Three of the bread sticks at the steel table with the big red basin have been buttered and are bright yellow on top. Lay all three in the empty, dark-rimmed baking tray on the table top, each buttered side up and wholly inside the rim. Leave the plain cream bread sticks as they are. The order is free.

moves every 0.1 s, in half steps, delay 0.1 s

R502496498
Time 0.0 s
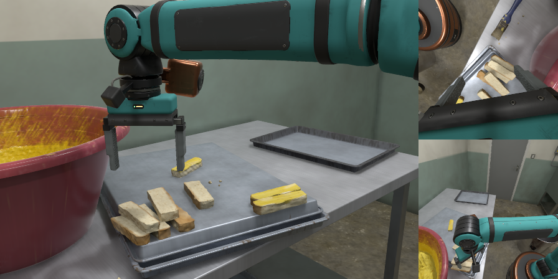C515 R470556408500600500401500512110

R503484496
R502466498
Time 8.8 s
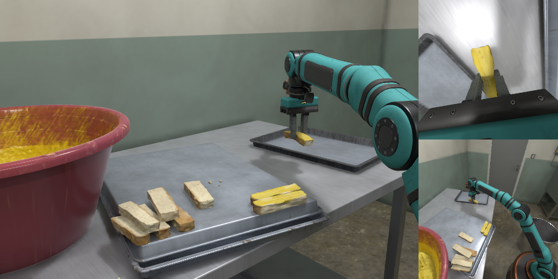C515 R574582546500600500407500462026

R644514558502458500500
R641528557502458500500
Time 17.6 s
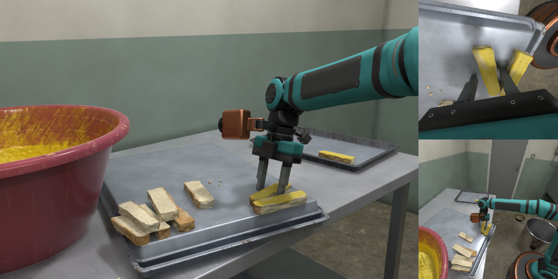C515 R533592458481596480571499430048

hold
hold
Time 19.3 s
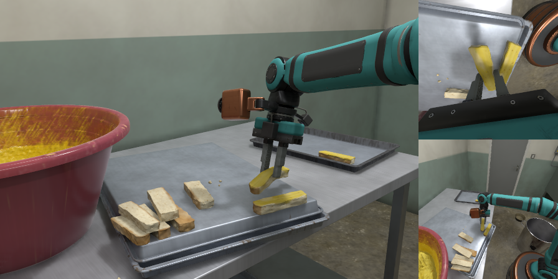C515 R534580460481596481570500429025

R565498584500528500500
R579498602500540500500
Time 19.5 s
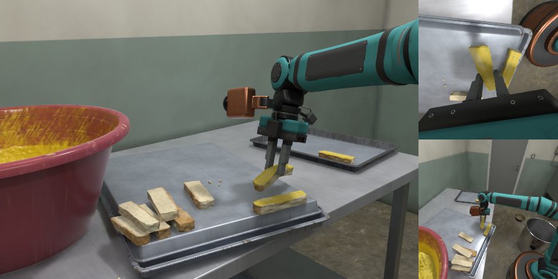C515 R539580466480596481566500425025

R585500613500546500500
R590498616502550500500
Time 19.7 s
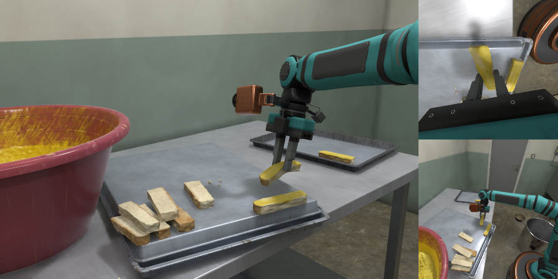C515 R545580474477596484557499418025

R592500618502552500500
R592498618502552500500
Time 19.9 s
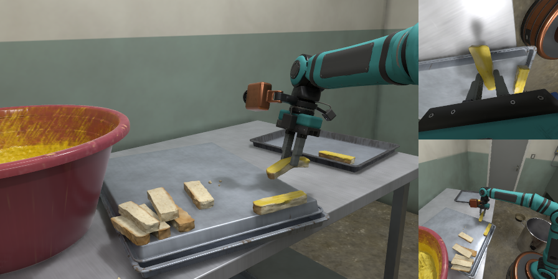C515 R552580484475596487545499411025

R592498620502552500500
R592498620502552500500
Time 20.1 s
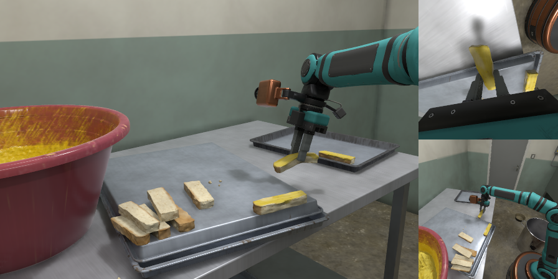C515 R559580493474596490532500405025

R592498620502552498500
R594500619500552498500
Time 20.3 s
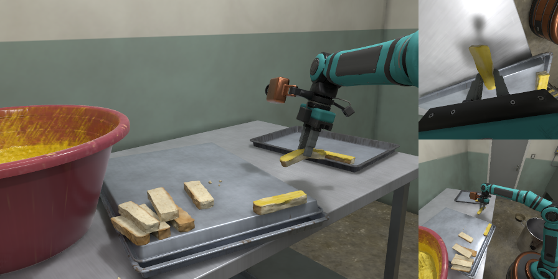C515 R566580502472596494519500402025

R592500618500552498500
R592500620502552500500
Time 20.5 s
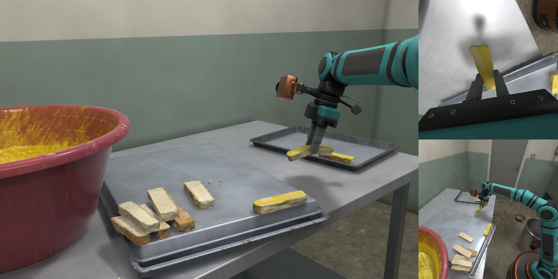C515 R573581512472596498505499400025

R592498620502552500500
R592498620502552500500
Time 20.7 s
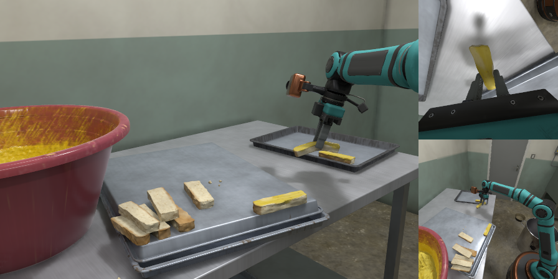C515 R580581521472596502491499400025

R592498620502552498500
R592498620502552498500
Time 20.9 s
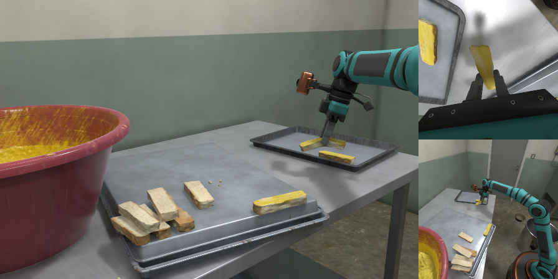C515 R587581530473596505477499403025

R592500620502552498500
R592502620502552498500
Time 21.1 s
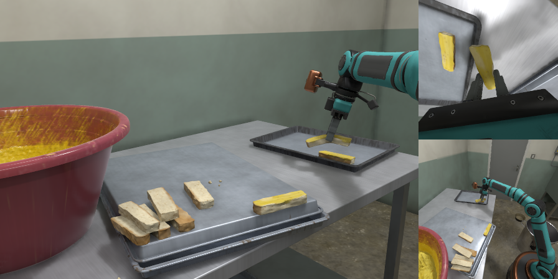C515 R594581540474596509464499407025

R592506620502552498500
R588518618502552500500
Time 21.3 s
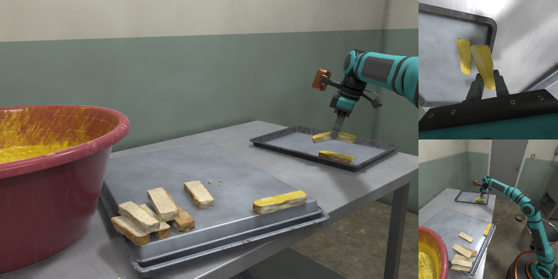C515 R602581549476596513451499413025

R587532614502552500500
R579558602502548500500
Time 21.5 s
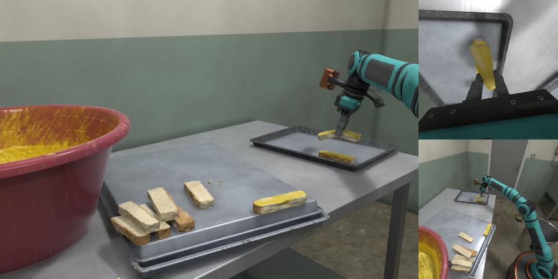C515 R609583558477596516440499420025

R565582586500542498500
R545594558500528498500
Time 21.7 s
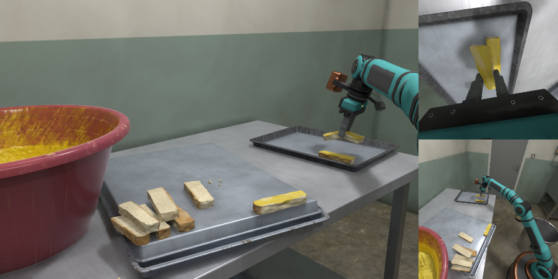C515 R614589566480596519430499428025

R525594534
R510578514
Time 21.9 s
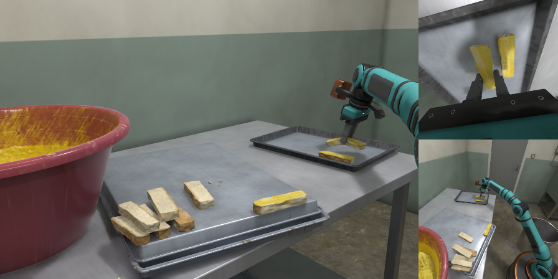C515 R617597569481596519426499433025

R503560505
R502538500502502500500
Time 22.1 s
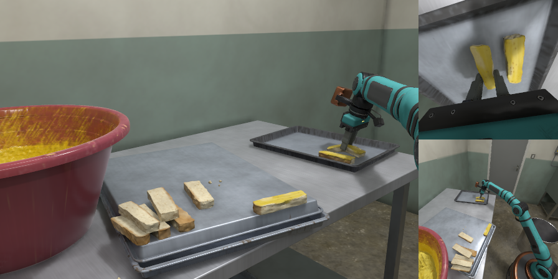C515 R617602570481596520426500433025

hold
hold
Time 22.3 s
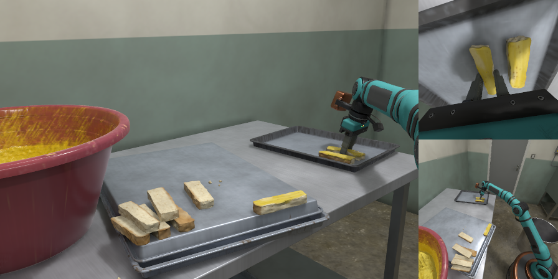C515 R618605570481596520425500433025

hold
hold
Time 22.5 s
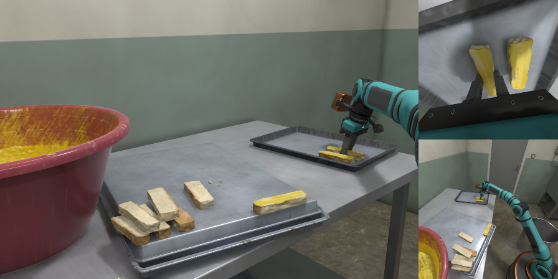C515 R618605570481596521425500434025

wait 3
R498498498
hold
hold
R498496498500500500531
hold
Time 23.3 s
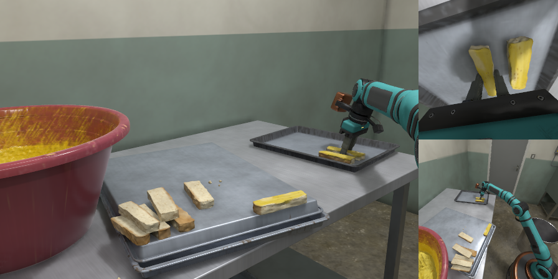C515 R617605570481596521425500434025

hold
hold
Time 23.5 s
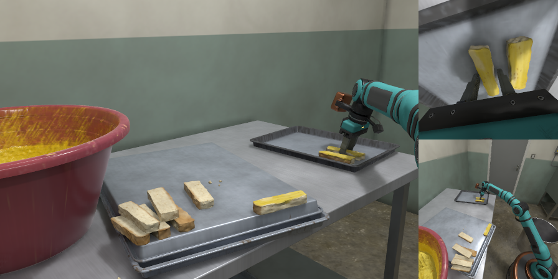C515 R617605570481596521425500434056

R500486498
R500468498
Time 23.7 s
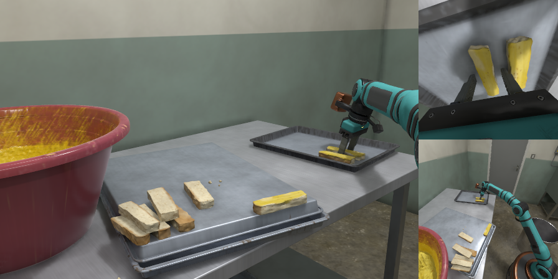C515 R617605570481596521425500434056

R499440496500498500500
R494408489
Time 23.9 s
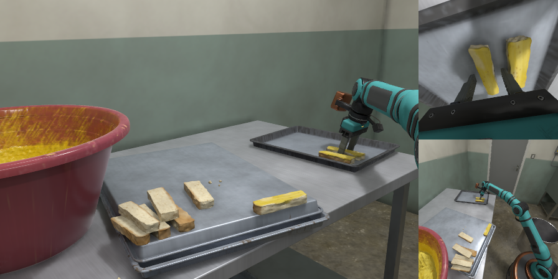C515 R617603570481596520425500434056

R483390469498490498500
R469386444497480495500
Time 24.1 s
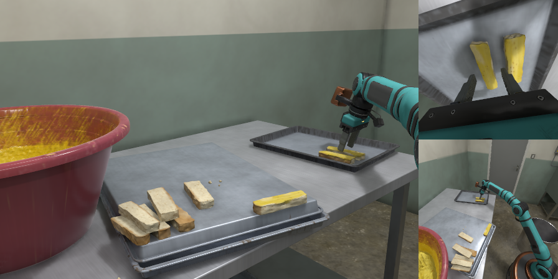C515 R617596570481596520426500433056

R453400415497470495500
R442422395495464493500
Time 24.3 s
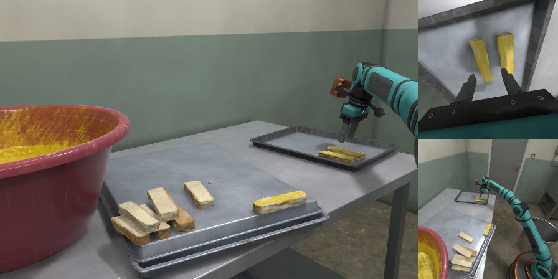C515 R614587565481597518430500429056

R435446380495460493500
R430466373495458493500
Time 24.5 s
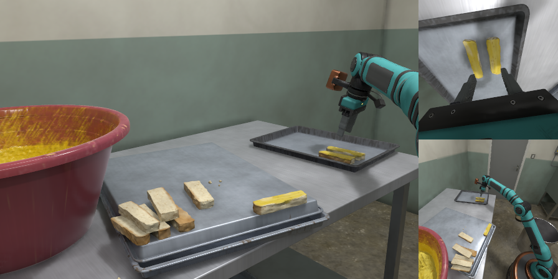C515 R610581557481597516437500422056

R426480370495458493500
R424488368495458493500
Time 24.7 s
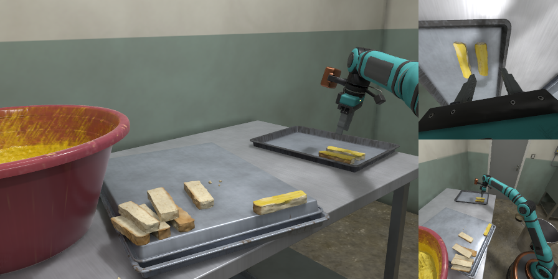C515 R604579548482598512446501416056

R427490366495460493500
R425492366495460493500
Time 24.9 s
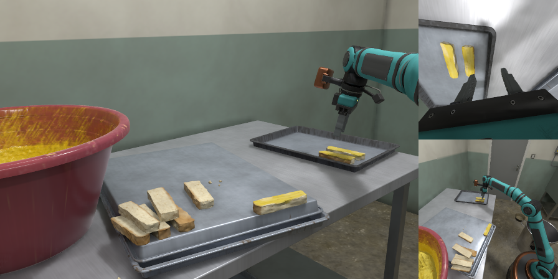C515 R598579538483598509456501410056

R427492366495458491500
R427492366495458491500
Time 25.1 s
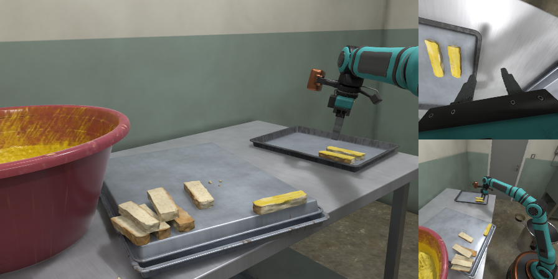C515 R592578528484598506466501406056

R427492366497458491500
R427490366497458491500
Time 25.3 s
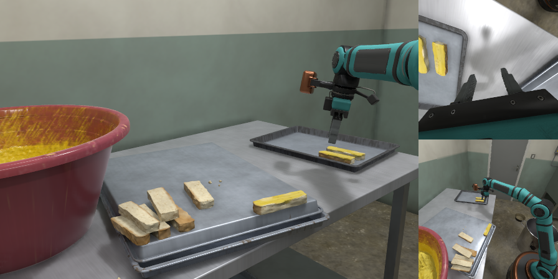C515 R586578518486599504477500403056

R426492368497458491500
R426492368497458491500
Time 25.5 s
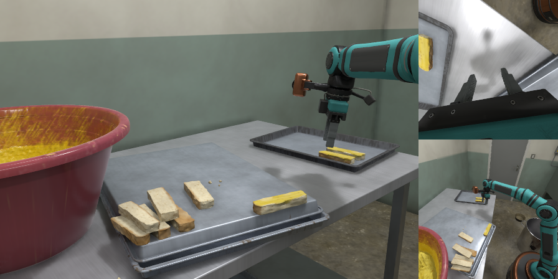C515 R581577508488599502488501401056

R428492369499460492500
R429492367499460492500
